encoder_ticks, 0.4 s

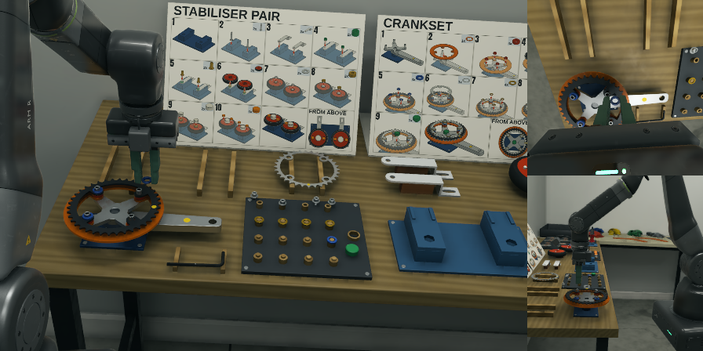R joints 12 32 98 0 50 -5, 471 -155 97, 0 -1 -100, -11 -99 1, 17. Torso joints 478. Base. Camera -441 -231 737, 81 -11 -57, -10 -99 5
2184,2417,3157,2044,2615,1987,17,478,0,0,2048

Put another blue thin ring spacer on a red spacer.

2162,2427,3162,2048,2600,2006,12,478,0,0,2048
